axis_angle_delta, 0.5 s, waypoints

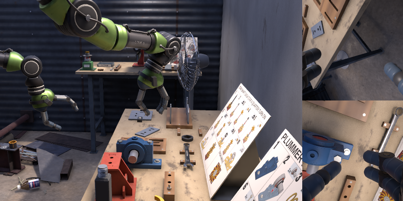R 584 54 1000, 12 6 -99, 99 10 13, 28, tips 0 -23 145, 12 22 147, -12 22 147. L 282 244 938, 70 14 -70, -68 -19 -71, 80, tips 0 50 145, 12 -48 146, -12 -48 146. Base. Camera 287 -1050 1350, 24 93 -27, 97 -25 0

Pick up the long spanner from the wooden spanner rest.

right position: 6.0 -0.2 3.4; rotation: -0.12 -0.08 0.99 70.6; gripper: 2.8; thumb: 0.0 0.0 0.0; index: 0.0 0.0 0.0; middle: 0.0 0.0 0.0
left position: 0.0 0.0 0.0; gripper: 8.0; thumb: 0.0 0.0 0.0; index: 0.0 0.0 0.0; middle: 0.0 0.0 0.0
base: 0.0 0.0 0.0
